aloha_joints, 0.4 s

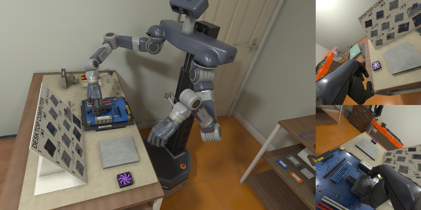R joints 45 82 -99 84 109 -52 -46, 507 -117 84, -1 -1 -100, 26 97 -1, 51, tips 15 14 125, 23 80 126, 6 80 125, -10 42 56, -22 41 51. L joints 72 45 -46 116 46 -102 4, 431 353 182, 0 0 -100, -100 0 0, 4, tips 18 -33 107, 18 -61 108, 6 -43 74, -10 -40 66, -21 -39 59. Torso joints 539. Base. Camera 836 772 797, -54 -61 -58, -80 58 14
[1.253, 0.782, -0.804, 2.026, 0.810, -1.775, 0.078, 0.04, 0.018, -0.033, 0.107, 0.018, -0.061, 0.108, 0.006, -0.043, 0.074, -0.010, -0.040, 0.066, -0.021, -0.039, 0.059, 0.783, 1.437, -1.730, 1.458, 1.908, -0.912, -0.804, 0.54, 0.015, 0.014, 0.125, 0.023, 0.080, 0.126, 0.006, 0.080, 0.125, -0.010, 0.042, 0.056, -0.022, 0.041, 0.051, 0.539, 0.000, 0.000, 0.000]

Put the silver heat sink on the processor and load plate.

[1.253, 0.781, -0.804, 2.026, 0.810, -1.775, 0.078, 0.04, 0.018, -0.033, 0.107, 0.018, -0.060, 0.108, 0.006, -0.043, 0.074, -0.010, -0.040, 0.066, -0.020, -0.040, 0.058, 0.783, 1.418, -1.738, 1.450, 1.897, -0.904, -0.814, 0.38, 0.019, 0.056, 0.111, 0.022, 0.057, 0.121, 0.005, 0.057, 0.119, -0.011, 0.041, 0.057, -0.021, 0.041, 0.052, 0.539, 0.000, 0.000, 0.001]
